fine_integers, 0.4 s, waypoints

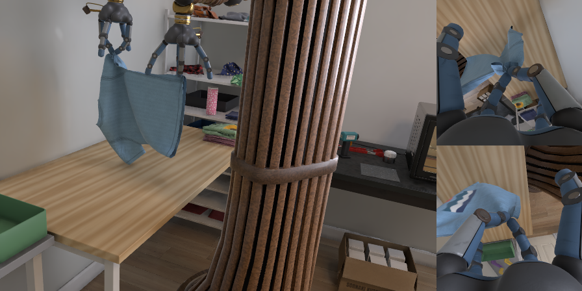R 292 210 1217, 0 0 -100, -91 40 0, 0, tips 0 -12 178, 115 0 177, 1 6 174, -116 0 177. L 514 380 1268, 0 0 -100, 69 72 0, 0, tips 0 11 177, 116 0 177, 0 -7 174, -128 0 172. Base. Camera -981 888 1427, 78 -54 -32, -54 -83 9
29155,20989,121742,17143,-26303,61,0,0,-1214,17756,11518,3,17673,58,565,17400,-11568,7,17691,51432,38048,126846,11704,29109,-7,0,0,1079,17726,11562,2,17711,22,-687,17427,-12788,1,17185,0,0,0

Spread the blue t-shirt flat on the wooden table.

26022,24498,124035,17141,-26297,13,0,0,806,16417,11622,3,17690,29,-1763,15685,-11531,7,17707,48825,41501,127774,10718,29477,-43,0,0,-829,16426,11555,2,17717,26,1663,15720,-12926,1,17118,-1,2,-6
